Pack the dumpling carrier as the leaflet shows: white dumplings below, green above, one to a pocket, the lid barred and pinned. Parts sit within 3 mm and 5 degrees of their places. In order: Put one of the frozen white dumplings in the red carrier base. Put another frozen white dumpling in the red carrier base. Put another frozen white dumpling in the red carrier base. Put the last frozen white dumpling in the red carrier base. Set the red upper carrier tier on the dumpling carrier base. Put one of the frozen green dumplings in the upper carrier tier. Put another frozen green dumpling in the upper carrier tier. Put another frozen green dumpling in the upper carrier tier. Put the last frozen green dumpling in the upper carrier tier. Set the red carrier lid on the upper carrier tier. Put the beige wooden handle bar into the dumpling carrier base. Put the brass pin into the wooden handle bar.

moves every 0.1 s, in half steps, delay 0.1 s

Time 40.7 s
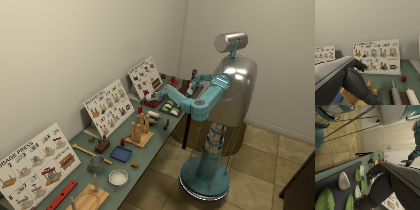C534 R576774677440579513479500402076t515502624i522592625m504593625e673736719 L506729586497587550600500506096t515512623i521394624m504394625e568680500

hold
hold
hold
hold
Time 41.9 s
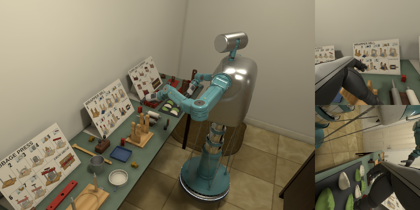C534 R575774676440579513479500402073t515497624i519598625m504572619e673736719 L505730585497586550600500506096t515512623i521394624m504394625e568680499

Ri497506499m502481467
Rm501495485
Rt500499500m500498493
Rm500500495
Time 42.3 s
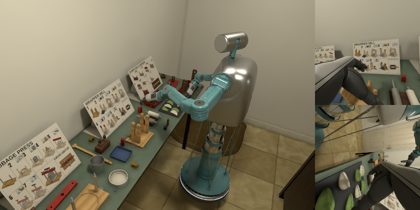C534 R575774676440579513479500402071t515488623i515605624m506543579e673736719 L505730585497586550600500506096t515512623i521394624m504394625e568680499

R500504500t500504501i500496501
R500516500t500510501i500490501
R502528501t500513501i500487501
R502540501t500513501
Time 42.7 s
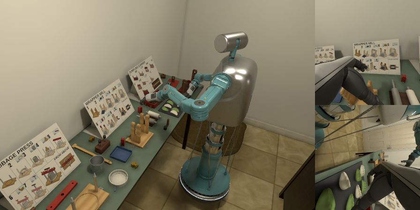C534 R575776676440579513479500402063t515493624i515597626m506544575e673736718 L505730585497586550600500506096t515512623i521394624m504394625e568680499

R503544499i500491499
R502538501500502500500i500489500
R502526501t500501498i500488500
R500514500t500506499i500495500
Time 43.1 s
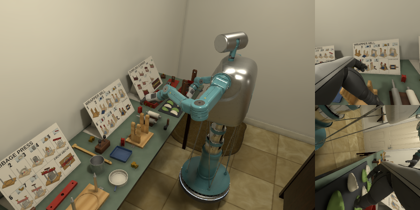C534 R575784676440579514478500402044t515504625i515584625m506544575e674737717 L505730585497586550600500506096t515512623i521394624m504394625e568680499

Rt500510500i500496500
Rt500510500
Rt500501500i500494500m500500499
Rt500498500i500499500m500500499
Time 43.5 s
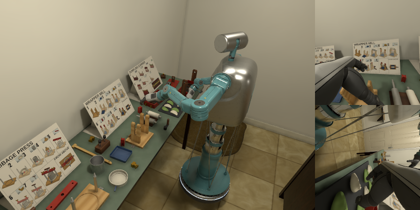C534 R575785676440579514478500402032t515513625i515578625m506544575e674738717 L505730585497586550600500506096t515512623i521394624m504394625e568680499

R500500500t500502500m500499500
R500512500i500498500m500500499
R502528501500498500500t500501500i500501500m500500501
R502534501t500502500
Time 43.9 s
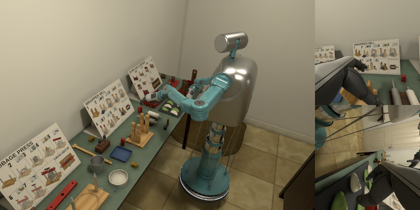C534 R575787676440579514478500402030t515514625i515576626m506543574e674738716 L505730585497586550600500506096t515512623i521394624m504394625e568680499

R499532502m500500501
R500526500
R500520500
R502512501
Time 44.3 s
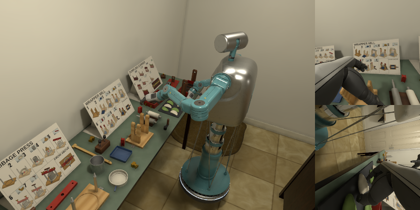C534 R575792676440579513479500402030t516515625i515577625m506543575e673738716 L505730585497586550600500506096t515512623i521394624m504394625e568680499

hold
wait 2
R500502500
R500500500t501503500i500497500
Rt500506500i500495500
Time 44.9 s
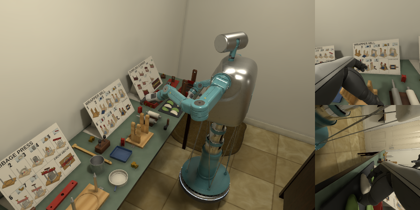C534 R575794676440579513479500402030t515516625i515577625m506543575e673739716 L505730585497586550600500506096t515512623i521394624m504394625e568680499

hold
Rt500505500i500495500
Rt501505500i500494500
Rt501502500i501498500
Rt501504499i501496499m500500498
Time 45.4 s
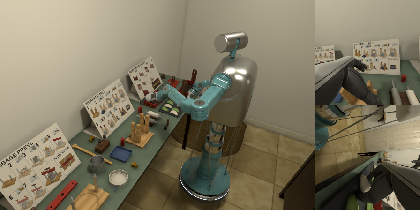C534 R575793676440579513479500402023t514521625i515573626m506543574e673739716 L505730585497586550600500506096t515512623i521394624m504394625e568680499

Rm500500497
R500500500t500506499i500494499m500500497
R500492500m500500497
R500482500
R501466503m500500497
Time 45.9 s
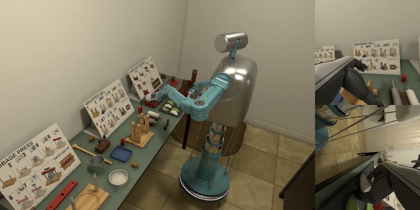C534 R575793676440579513479500402022t515521624i515573625m506543571e673739716 L505730585497586550600500506096t515512623i521394624m504394625e568680499

R505452507e510490512
R521438526e525472526
R538434544
R552440562500504500500
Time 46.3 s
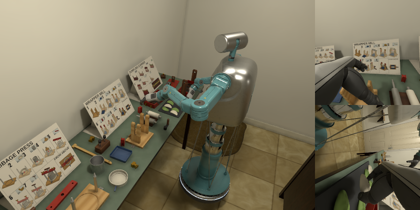C534 R577783679440579513479501402022t515521625i515573625m506543568e676735719 L505730585497586550600500506096t515512623i521394624m504394625e568680499

R559452574500508500500
R562468582503508499500
R559482588503508499500
R554492594501510498500
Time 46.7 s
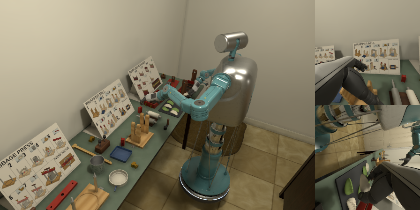C534 R591772696441579517474502403022t515521625i515573625m506543568e690710734 L505730585497586550600500506096t515512623i521394624m504394625e568680499

R546498601503512499500
R536500603503512499500
R529500604503512499500
R521498606503512499500e504452509
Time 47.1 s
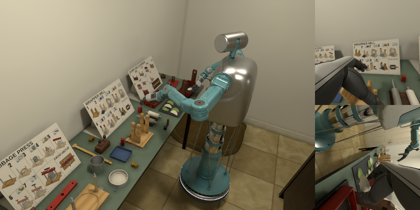C534 R600772717443579523466503406022t514521625i515573625m506543568e692690740 L505730585497586550600500506096t515512623i521394624m504394625e568680499

R515498608502512501500e512482499
R512500606502510501500e520518487
R508502609502510501500e520542483
R505514606503510499500e504552487
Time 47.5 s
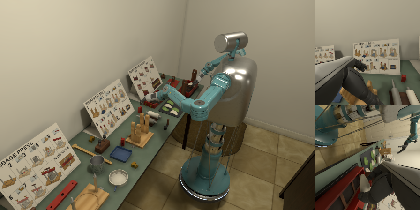C534 R604771740445579528459504409022t514521625i515573625m506543568e695692738 L505730585497586550600500506096t515512623i521394624m504394625e568680499

R506526595503510499500e491554491
R504530573
R503530548501504498500
R502520523
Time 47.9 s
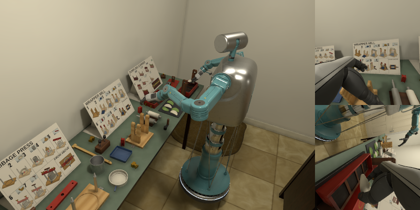C534 R605777759447578532455505411022t514521625i515573625m506543568e693703736 L505730585497586550600500506096t515512623i521394624m504394625e568680499

hold
hold
hold
R500518500
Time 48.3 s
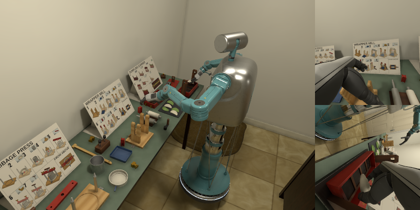C534 R605778760448579532454506411022t514521625i515573625m506543568e692704735 L505730585497586550600500506096t515512623i521394624m504394625e568680499

R501534498
R499540497
R501538498
R500530500
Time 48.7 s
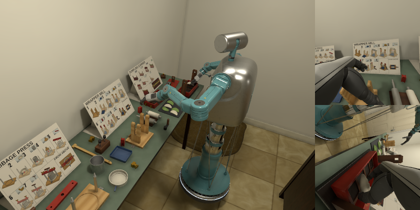C534 R605785760447579532454505411022t514521625i515573625m506543568e690711733 L505730585497586550600500506096t515512623i521394624m504394625e568680499

R500522500t500504499i501496499
R500512500t500501500i500499500
Rt500499500i500501500
Rt500499500i500502500
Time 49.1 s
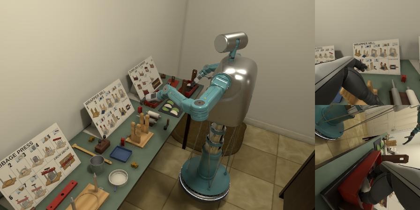C534 R605789760447579532454506411022t514521624i515573625m506543568e689713732 L505730585497586550600500506096t515512623i521394624m504394625e568680499

Rt500498500i500502500
Rt500497500i500503500
Ri500502500m500500501
Rm500500503
